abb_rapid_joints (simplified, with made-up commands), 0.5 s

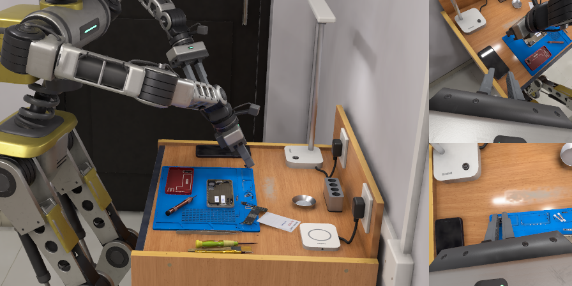R joints 76 -9 -110 67 -128 56 73, 498 139 39, 47 18 -87, 35 -94 0, 8. L joints 44 112 -66 143 -98 28 2, 319 294 191, 50 -36 -79, -57 -82 0, 28. Torso joints 388. Base. Camera 797 -1607 825, -20 90 -38, 97 23 3
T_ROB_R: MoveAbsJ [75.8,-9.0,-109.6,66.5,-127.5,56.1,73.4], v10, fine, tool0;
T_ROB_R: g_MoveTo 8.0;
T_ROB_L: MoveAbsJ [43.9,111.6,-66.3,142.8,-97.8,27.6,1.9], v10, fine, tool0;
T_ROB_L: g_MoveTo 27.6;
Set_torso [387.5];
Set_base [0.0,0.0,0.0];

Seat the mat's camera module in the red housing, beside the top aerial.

T_ROB_R: MoveAbsJ [77.4,-5.2,-110.7,75.4,-129.9,58.5,79.2], v80, fine, tool0;
T_ROB_R: g_MoveTo 5.7;
T_ROB_L: MoveAbsJ [43.6,111.3,-66.7,142.7,-98.8,27.3,2.4], v10, fine, tool0;
Set_torso [390.2];
